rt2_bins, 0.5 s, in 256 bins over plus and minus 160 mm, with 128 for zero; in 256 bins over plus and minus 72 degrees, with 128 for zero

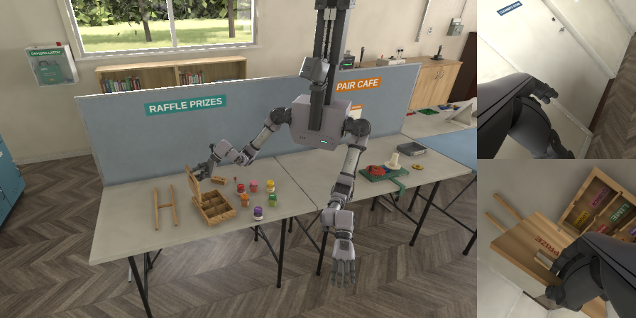R 532 -518 986, 80 -59 -9, -7 6 -100, 14, tips 15 34 124, 22 63 126, 5 63 125, -12 43 56, -28 40 51. L 715 293 869, 41 16 -90, -90 -7 -42, 96, tips 15 12 123, 26 -105 124, 5 -106 125, -16 -106 122, -40 -102 103. Base. Camera 1475 301 1789, -75 -43 -50, -48 88 -2

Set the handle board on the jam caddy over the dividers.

0 128 128 128 128 128 128 254 128 128 128 128 128 128 128 128 128 128 128 128 128 128 128 128 128 128 128 128 128 0 128 128 128 128 128 128 128 128 128 128 128 128 128 128 128 73 172 136
